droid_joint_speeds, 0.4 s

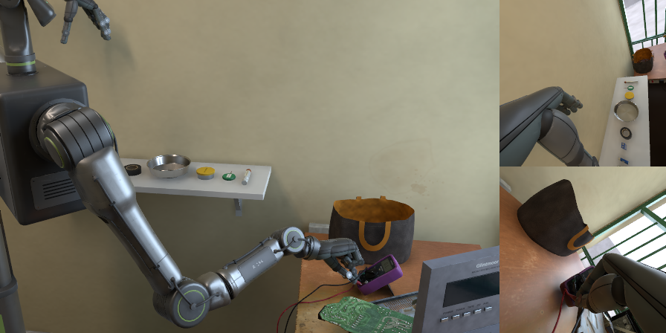R joints 16 16 86 -19 -44 14, 735 -442 59, 36 -42 -83, 91 -2 41, 0, tips 16 48 149, 20 60 149, 7 53 80, -12 50 71, -26 48 65. L joints 47 129 134 123 -73 48, 337 369 660, 0 0 -100, -100 0 0, 114, tips 18 13 147, 25 -124 148, 5 -124 149, -15 -125 145, -33 -123 122. Torso joints 793. Camera -230 -1247 889, 55 74 -38, 80 -60 0

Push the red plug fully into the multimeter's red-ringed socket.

[0.01, 0.01, 0.00, 0.02, -0.01, -0.01, 1.00, 0.000, 0.000, 0.000, 0.000, 0.000, 0.000, 0.000, 0.000, 0.000, 0.000, 0.000, 0.000, 0.000, 0.000, 0.000, 0.01, -0.01, 0.00, 0.00, -0.01, 0.01, 0.00, 0.000, 0.000, 0.000, 0.000, 0.000, 0.000, 0.000, 0.000, 0.000, 0.000, 0.000, 0.000, 0.000, 0.000, 0.000, 0.000]
